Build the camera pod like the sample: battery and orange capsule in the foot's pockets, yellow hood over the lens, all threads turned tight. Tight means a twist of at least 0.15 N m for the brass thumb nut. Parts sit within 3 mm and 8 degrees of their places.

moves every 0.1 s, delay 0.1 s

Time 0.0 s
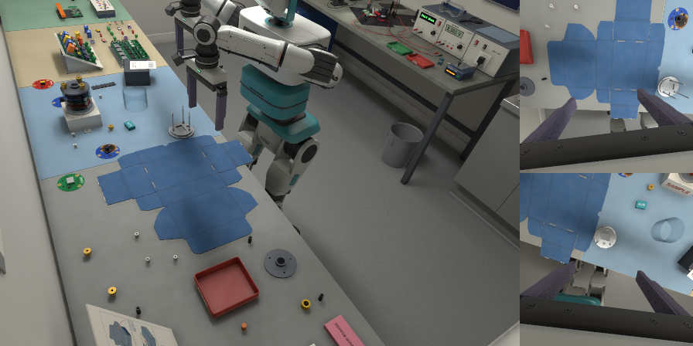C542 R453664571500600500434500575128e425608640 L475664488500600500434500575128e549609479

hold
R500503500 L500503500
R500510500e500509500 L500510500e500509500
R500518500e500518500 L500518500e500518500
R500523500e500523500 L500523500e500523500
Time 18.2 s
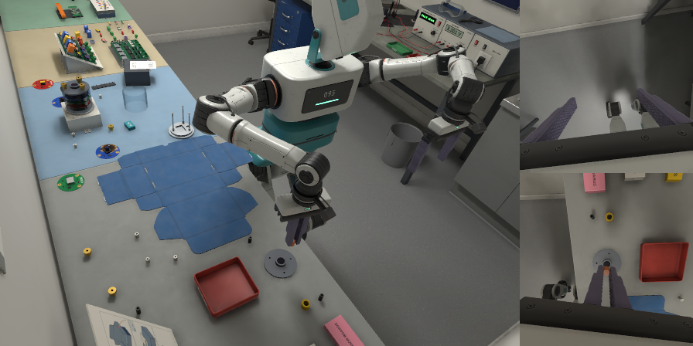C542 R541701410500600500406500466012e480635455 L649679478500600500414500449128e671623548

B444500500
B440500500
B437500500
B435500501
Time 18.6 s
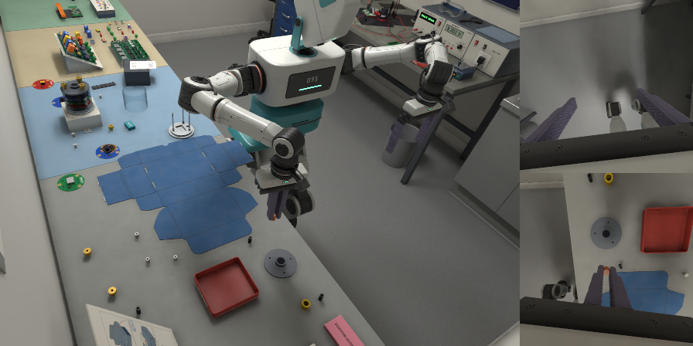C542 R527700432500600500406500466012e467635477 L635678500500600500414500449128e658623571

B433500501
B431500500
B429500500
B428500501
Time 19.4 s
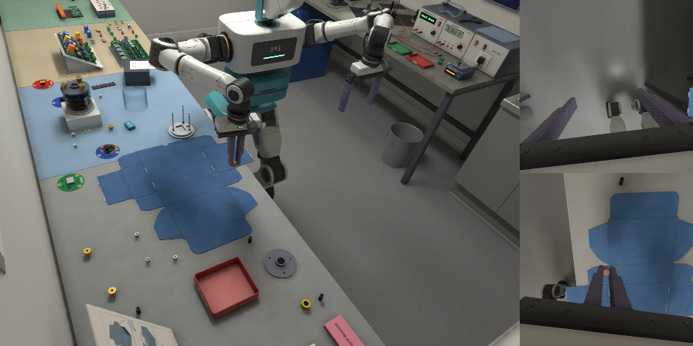C542 R496700486500600500406500465012e435635531 L604678555500600500414500449128e626623626

B429500501
B430500501
B432500500
B435500500
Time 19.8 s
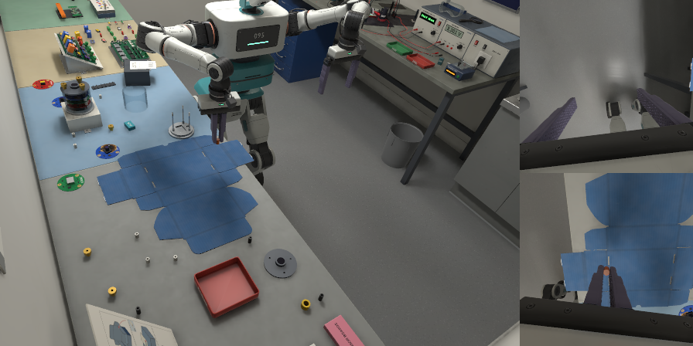C542 R480700513500600500406500465012e420635558 L588678582500600500414500449128e610623653

B438500500
B441500501
B444500501
B448500500
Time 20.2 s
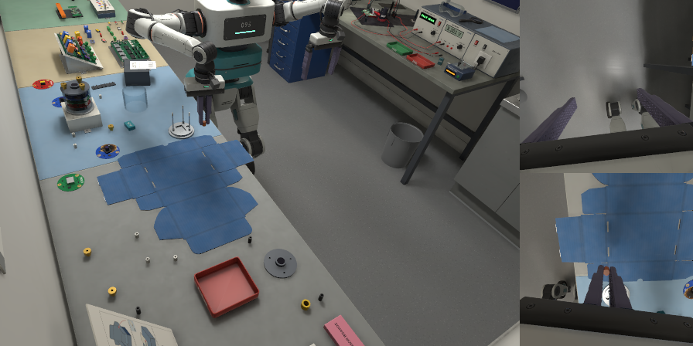C542 R467700536500600500406500465012e406635581 L575678605500600500414500449128e597623676

B452500500
B456500500
B460500500
B465500500
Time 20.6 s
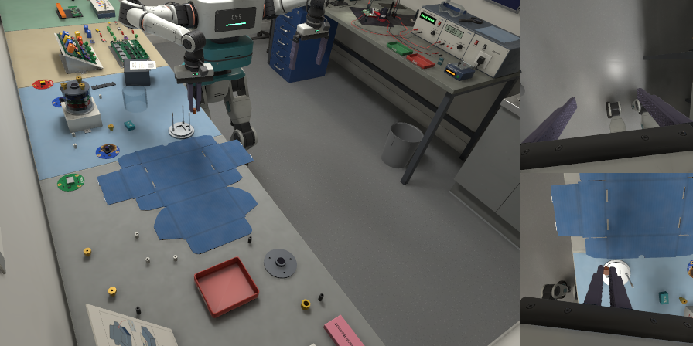C542 R457700553500600500406500465012e396635598 L565678622500600500414500449128e586623693

B470500501
B476500501
B481500500
B486500500
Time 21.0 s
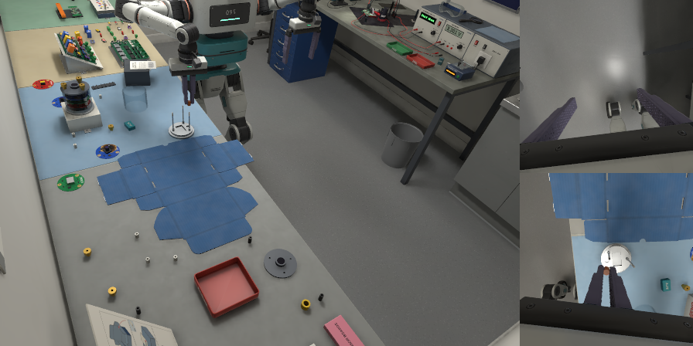C542 R451700563500600500406500465012e390635607 L559678632500600500414500449128e581623703

B492500500
hold
hold
hold
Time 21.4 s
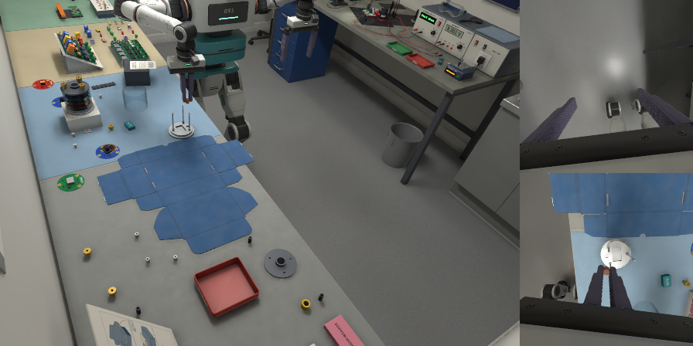C542 R451700565500600500406500465012e389635609 L558678634500600500414500449128e580623705

hold
hold
hold
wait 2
R501506497
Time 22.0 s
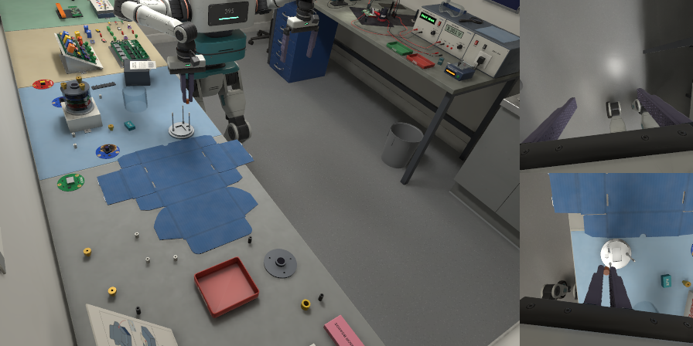C542 R451700565500600500406500465012e390635609 L558678634500600500414500449128e580623705

R502514495
R501525496
R500534498
R500539500
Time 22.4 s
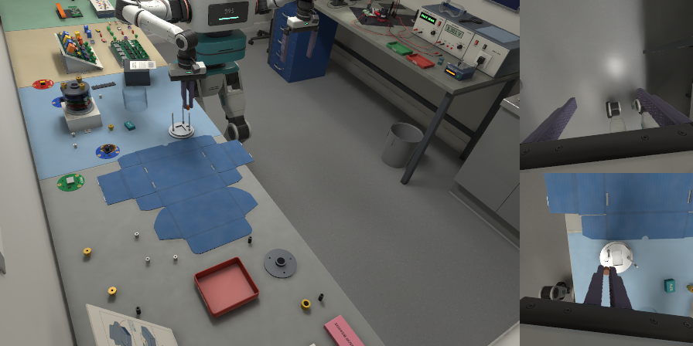C542 R451711563500600500406500465012e390638608 L558678634500600500414500449128e580623705

R500538500
R500532500
R500524500e502505498
R500515500
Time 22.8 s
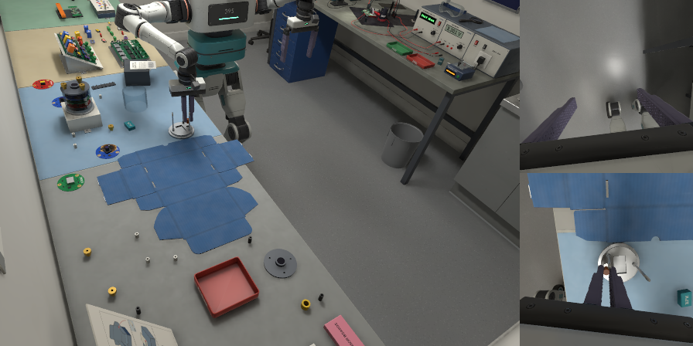C542 R451725563500600500406500465012e391643606 L558678634500600500414500449128e580623705

R501508500
R500506501
R500504500
R500502500
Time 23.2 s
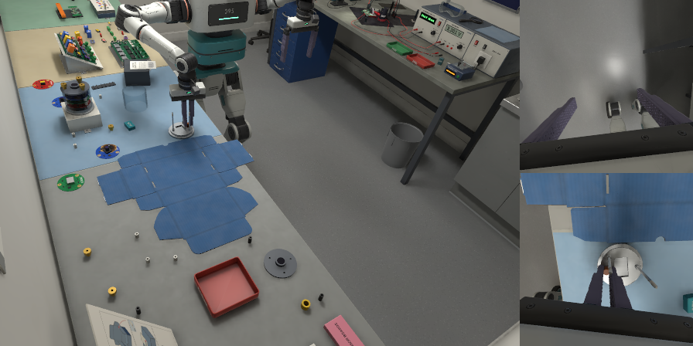C542 R451728563500600500406500465012e391644606 L558678634500600500414500449128e580623705

hold
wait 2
R500502500
R500504500
R500505500
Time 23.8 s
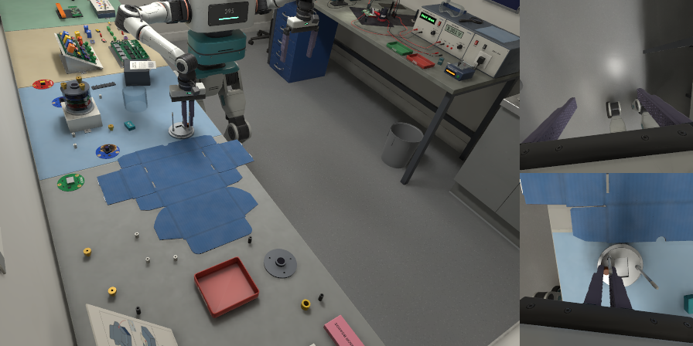C542 R451729563500600500406500465012e391644606 L558678634500600500414500449128e580623704

R500505500
hold
hold
R500505500
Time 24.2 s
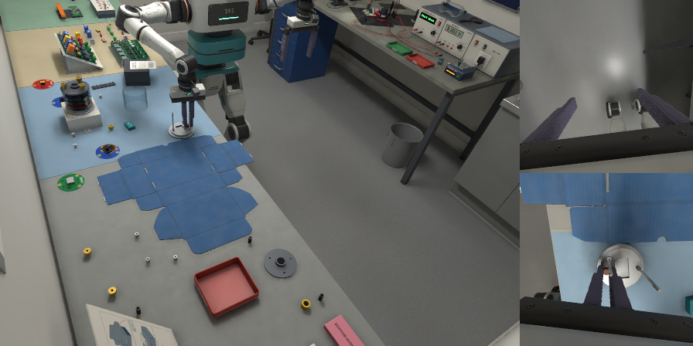C542 R451729563500600500406500465012e391645606 L558678634500600500414500449128e580623704

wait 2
R500502500
R500501500500500500510
R500500500500500500507
hold
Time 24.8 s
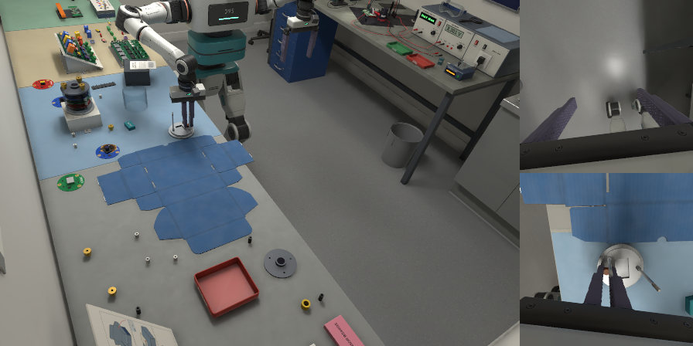C542 R451729563500600500406500465018e391645606 L558678634500600500414500449128e580624705

hold
hold
hold
hold
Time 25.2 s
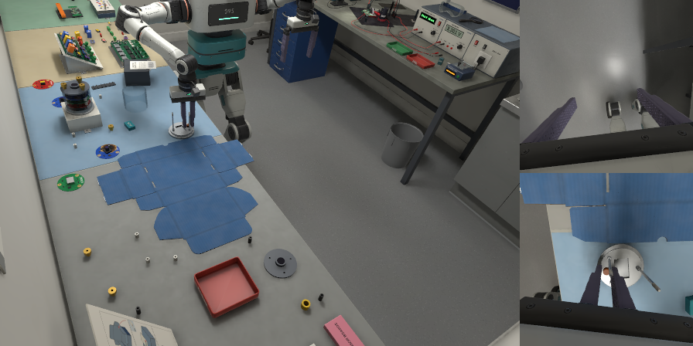C542 R451729563500600500406500465019e391645606 L558678634500600500414500449128e580623705

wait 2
R500493500
R500483500
R500469500
R499459500
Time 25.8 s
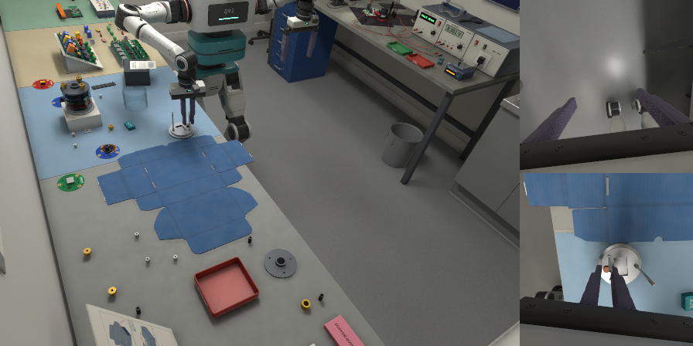C542 R451722563500600500406500465019e390642607 L558678634500600500414500449128e580623704

R498455500500502500500
R494458499500506500500e497484506
R484471499501511500500e492488507
R474485499501515501539
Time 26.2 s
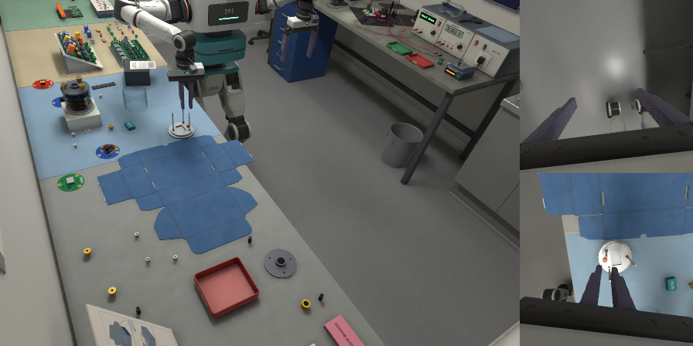C542 R448705563501600500404501474019e388636609 L558678634500600500414500449128e580623704

R469494498500517501500
R469497498500518500500
R469498498500518500500
R469500499500517500500
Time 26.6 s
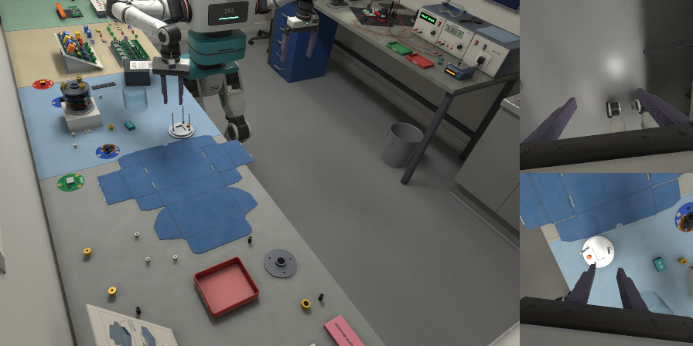C542 R434703562500600500400500500058e379638613 L558678634500600500414500449128e580623705

R469502499500517500500
R468503498500517501500
R469504498500517501500
R469505498500518500500
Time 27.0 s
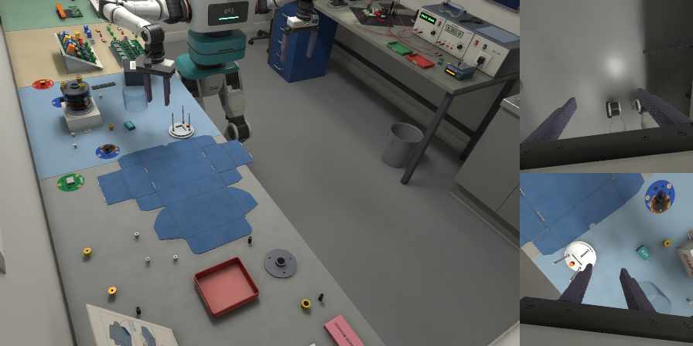C542 R420704560500600499404500526058e371642617 L558678634500600500414500449128e580623705

R469507499500518500500
R470509498500517500500
R471511498500517500500
R472513498500517501500
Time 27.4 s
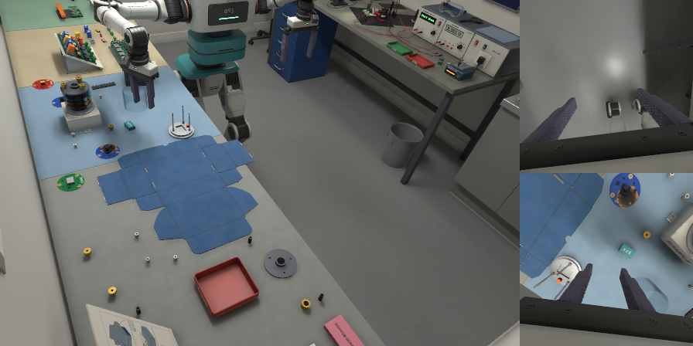C542 R407707559500600499414501552058e364647621 L558678634500600500414500449128e580623705

R474516499500517501500
R476520499500517500500
R479524499500516500500
R484525499500513500500
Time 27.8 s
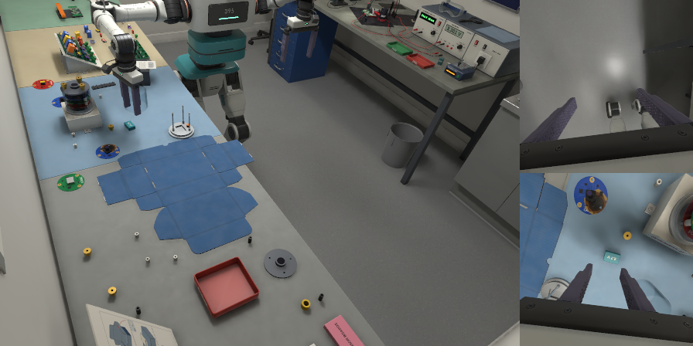C542 R396716558500600500430500572058e360651625 L558678634500600500414500449128e580623705

R491523500500508500500
R496518500
R499509499
hold
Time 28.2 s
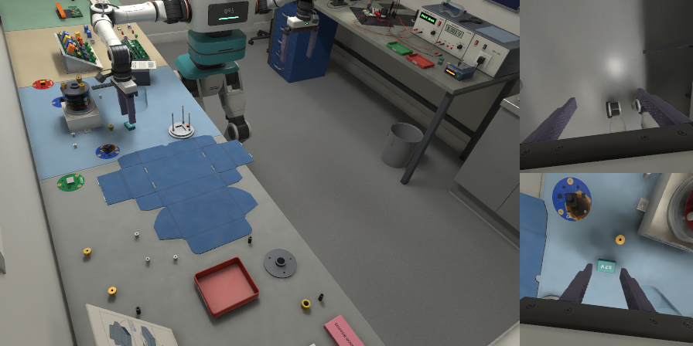C542 R393724558500600500436500577058e360653625 L558678634500600500414500449128e580623705

R500500500
hold
hold
R500504500
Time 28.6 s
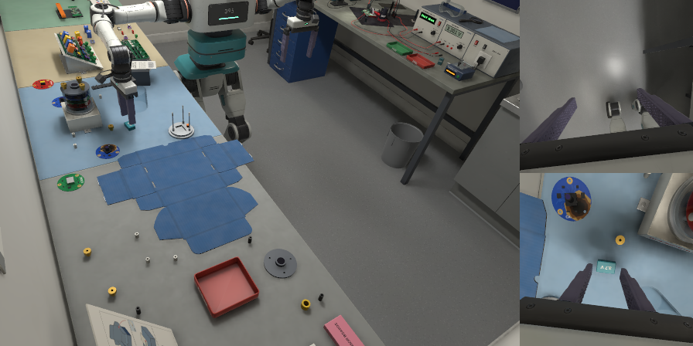C542 R393724558500600500436500576058e360653625 L558678634500600500414500449128e580623705

R500508500
R500513500
R500515500
R500513501
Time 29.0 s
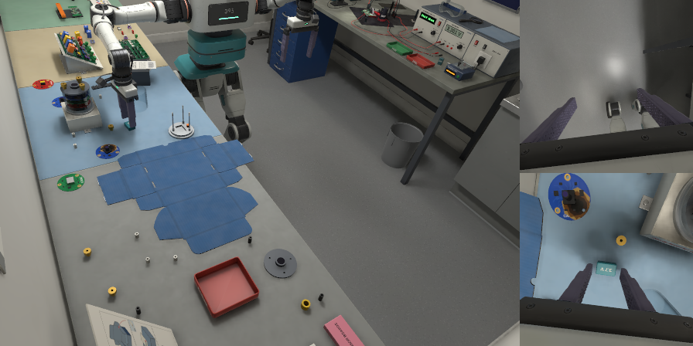C542 R393729558500600500436500576058e360654625 L558678634500600500414500449128e580623705

R500509500
R500505500
hold
hold
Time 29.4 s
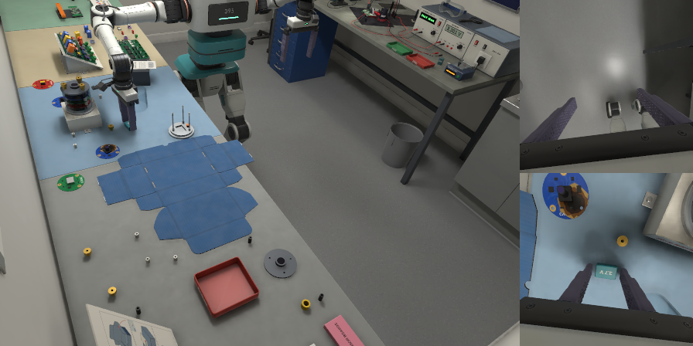C542 R394732558500600500436500576058e360654625 L558678634500600500414500449128e580623705

R500500500500500500460
R500500500500500500460
R500500500500500500460
hold
R500500500500500500460
R500500500500500500490
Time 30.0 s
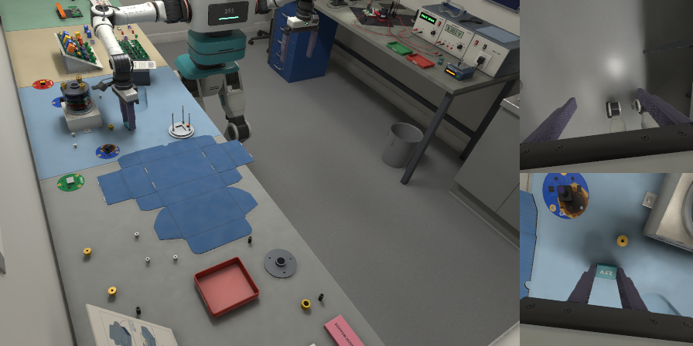C542 R394732558500600500436500576043e360654625 L558678634500600500414500449128e580623705

R500500500500500500490
R500500500500500500490
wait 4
R500492500
R500484500500501500500
R500482500500506500500
R501484500500512500500
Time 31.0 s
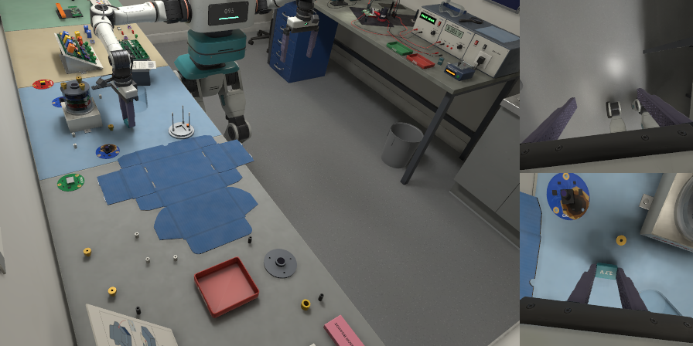C542 R394726558500600499439501579043e359654625 L558678634500600500414500449128e580623705

R501486500501517500500
R502487500501518500500
R503488500500518500500
R504489500500518500500
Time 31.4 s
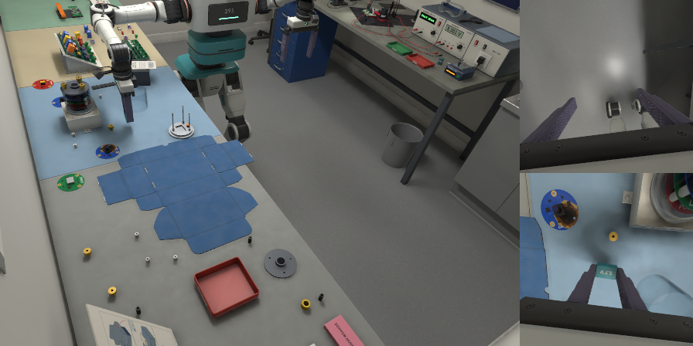C542 R394720558500600500462500592043e360653625 L558678634500600500414500449128e580623705

R504489500500518500500
R505489499500519500500
R506490500500519500500
R506490500500518500500
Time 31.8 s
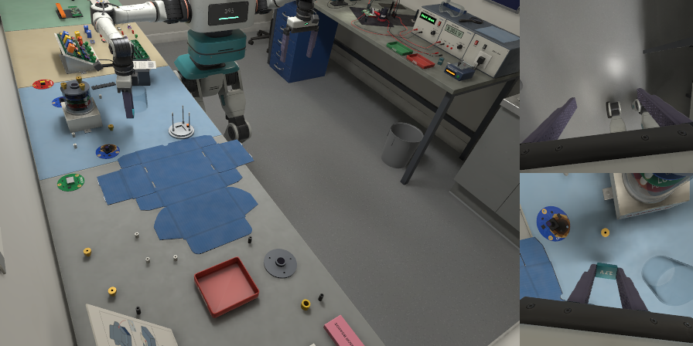C542 R396716558500600500490500599043e361652624 L558678634500600500414500449128e580623705

R507490500500518500500
R508491500500518500500
R508492500500518500500
R508492500500518500500
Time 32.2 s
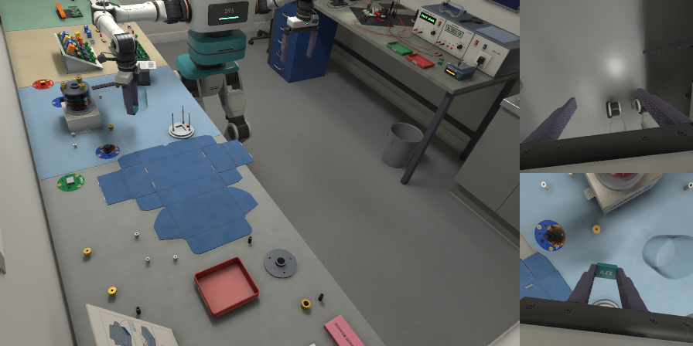C542 R400712558500600500517500598043e362650623 L558678634500600500414500449128e580623705

R509492499500519500500e505493496
R509492499500519500500e505493496
R509492500500518500500e504495497
R509493500500518500500e504495497
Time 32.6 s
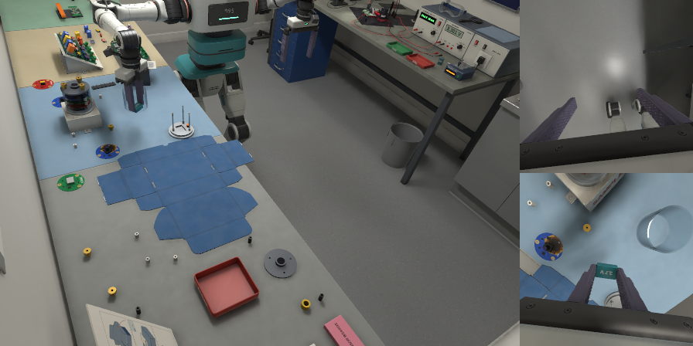C542 R404708558500600500545500590043e364648622 L558678634500600500414500449128e580623705

R510493500500518500500
R510494500500518500500
R510495500500518500500
R510495500500519500500
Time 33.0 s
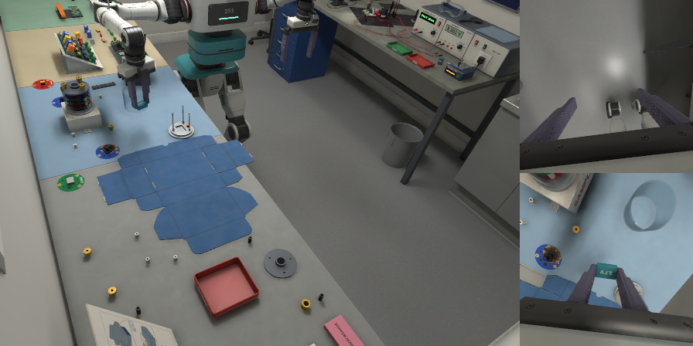C542 R408706558500600500568500574043e366646620 L558678634500600500414500449128e580623705

R511495499500519500500
R511495499500518499500
R511495500500518499500
R511495500500519500500
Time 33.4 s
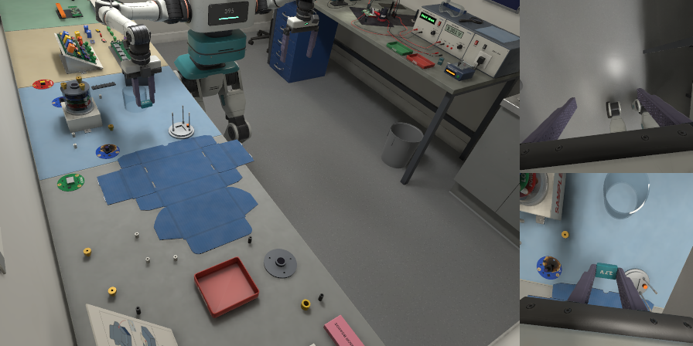C542 R413703558500600500586500551043e368645618 L558678634500600500414500449128e580623705

R511495500500518500500
R511496499500518500500e507493496
R511497499500519500500e507492497
R511496500500518500500
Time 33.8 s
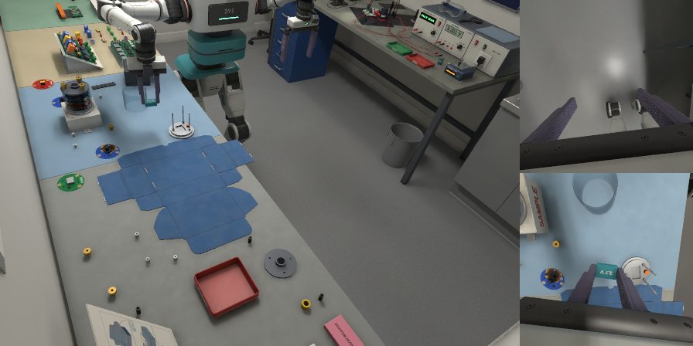C542 R418702558500600500597500525043e372642617 L558678634500600500414500449128e580623705

R511496500500518500500
R512496500500518500500
R512497500500518500500
R511498500500519500500
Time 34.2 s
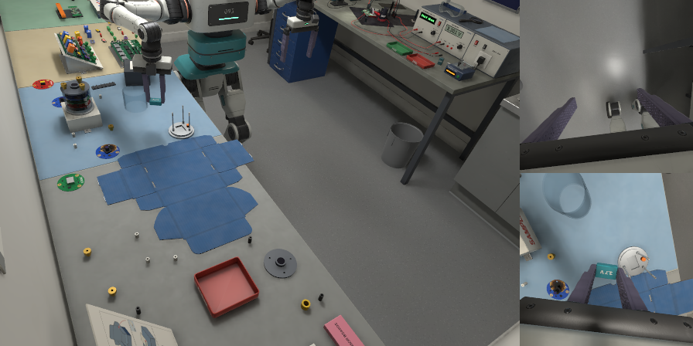C542 R423700558500600500600500497043e374640615 L558678634500600500414500449128e580623705

R511498499500519500500
R511498499500518500500
R512498500500518500500
R512498500500519500500
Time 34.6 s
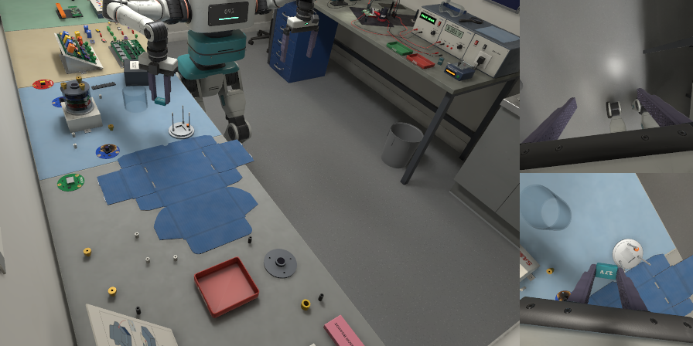C542 R428699558500600500595500469043e378639614 L558678634500600500414500449128e580623705

R512498499500518500500
R512499499500518500500
R511499500500518499500e507492498
R512499500500518499500e507493498
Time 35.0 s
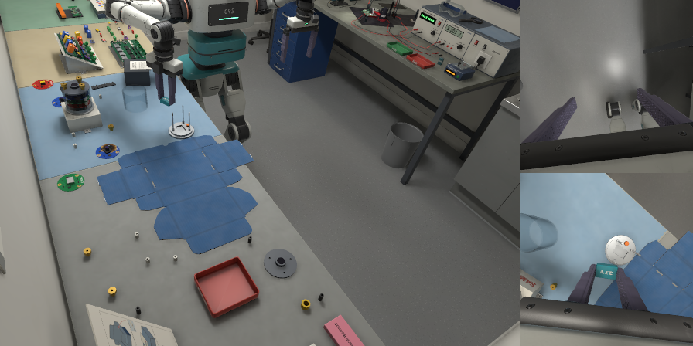C542 R433699558500600500583500444043e381636612 L558678634500600500414500449128e580623704

R512499500500519500500
R512500500500519500500
R513500499500517500500
R513501499500515500500
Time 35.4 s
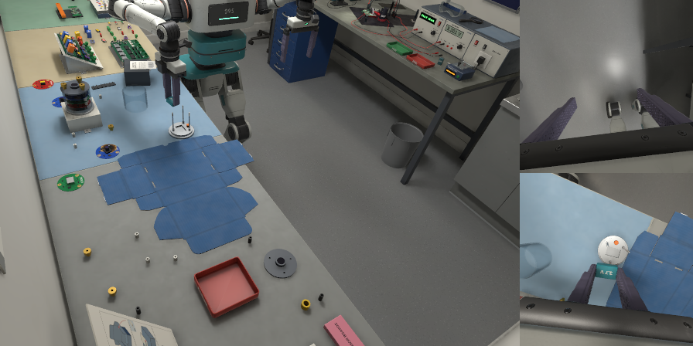C542 R439699558500600500564500423043e385635611 L558678634500600500414500449128e580623704

R508501500500509500500
R502500500500503500500
hold
hold
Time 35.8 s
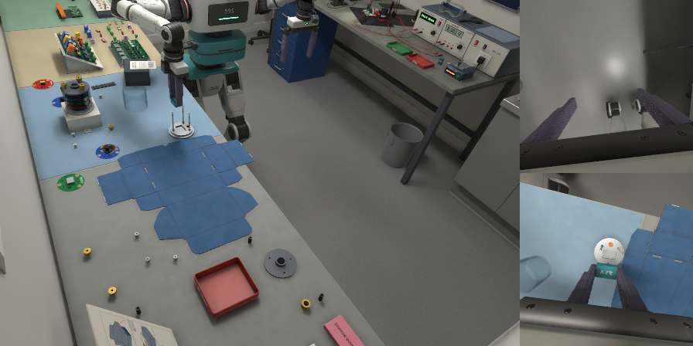C542 R441699558500600500557500418043e387635610 L558678634500600500414500449128e580623705

R507503500
R513506500
R510505500
hold
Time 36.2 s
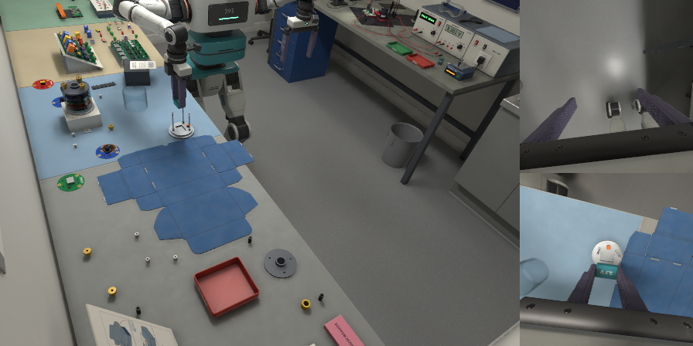C542 R444701559500600500557500418043e389635609 L558678634500600500414500449128e580623705

hold
R500506500500499500500
R500515500500498500500
R500526500
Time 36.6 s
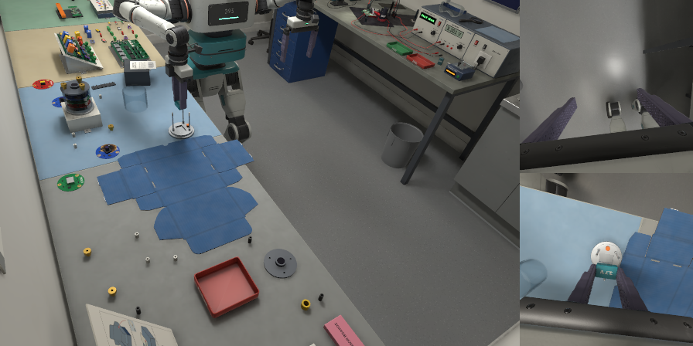C542 R444704559500600500558500419043e389636609 L558678634500600500414500449128e580623705

R500534500
R499538500
R500538500
R500531500e501509497
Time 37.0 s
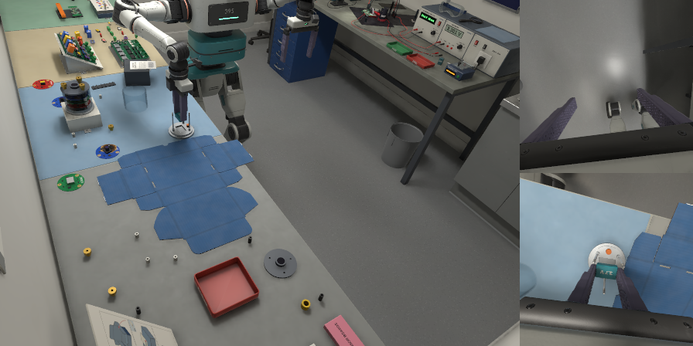C542 R444720559500600501558500419043e388642607 L558678634500600500414500449128e580623705

R500523500e502504498
R500514500
R501508500
R500505500
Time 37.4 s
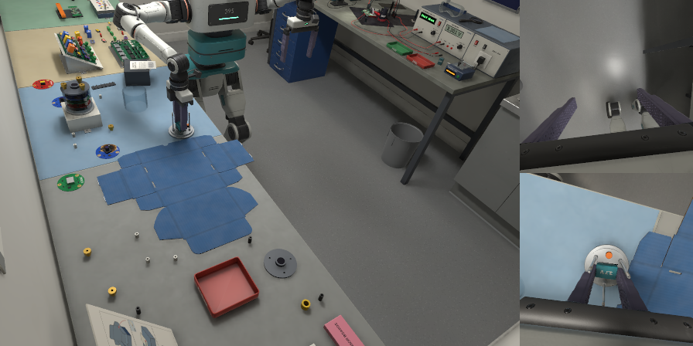C542 R444727559500600500558500419043e389643607 L558678634500600500414500449128e580623705

R500505500
hold
hold
hold
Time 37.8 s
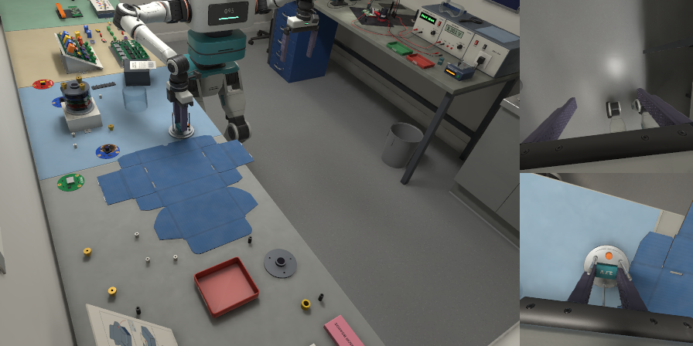C542 R444729559500600500558500419043e389644607 L558678634500600500414500449128e580623705

hold
R500502500
R500505500
R500507500
R499508501
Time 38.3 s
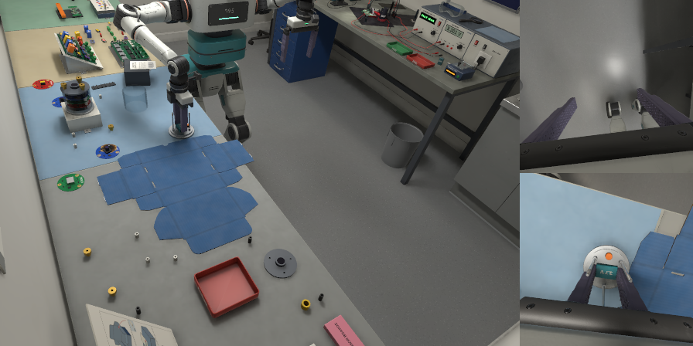C542 R444729558500600500558500419043e389644606 L558678634500600500414500449128e580623704

R499508501
R499507501
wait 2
R499504501
R499501501500500500510
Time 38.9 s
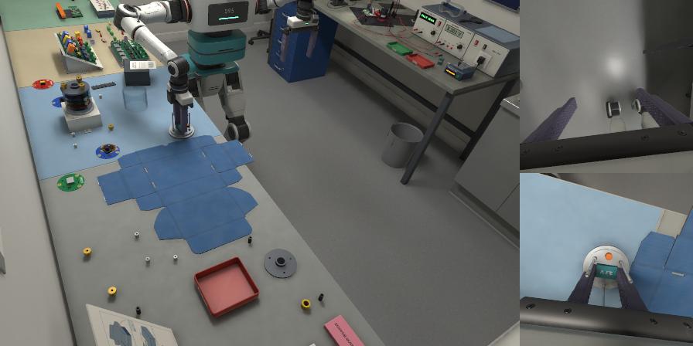C542 R445730558500600500558500419043e389644606 L558678634500600500414500449128e580623705

R499500501500500500507
hold
hold
hold
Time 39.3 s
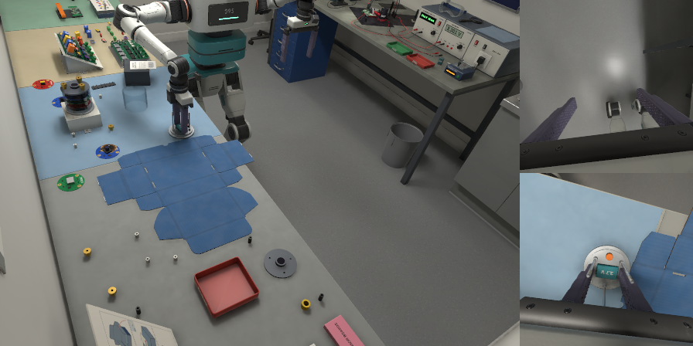C542 R444730559500600500558500419051e389644607 L558678634500600500414500449128e580623705

hold
hold
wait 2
R500492500
R500482500
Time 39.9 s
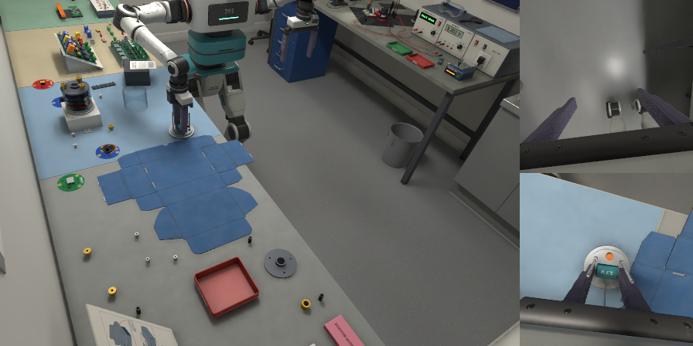C542 R444728559500600500558500419050e389644607 L558678634500600500414500449128e580623705

R501469500
R500458500
R496453502500498500500
R489456505500496501500
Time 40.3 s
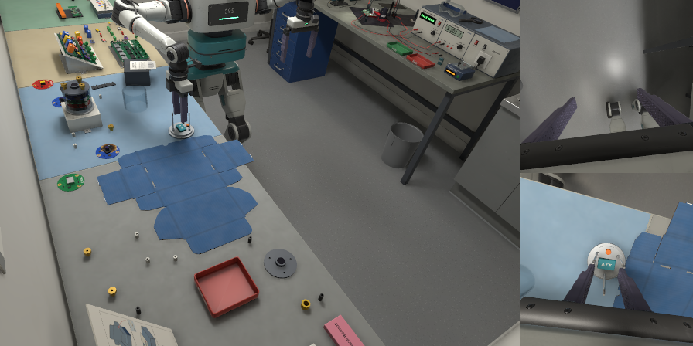C542 R444711559501600500559499420050e387639609 L558678634500600500414500449128e580623704

R474468511501492501500
R460482517501489500500
R453492520500487500500e459508525
R452495521500487500483
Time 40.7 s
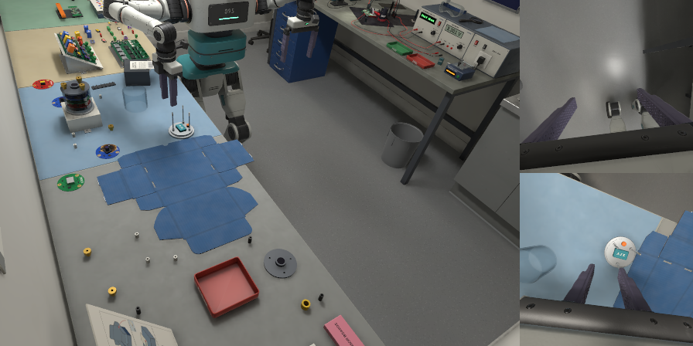C542 R428702565500600499571499430050e373639617 L558678634500600500414500449128e580623704

R453497521501487500500
R452499520501487501500
R452500521501487501500
R452500521500487501500
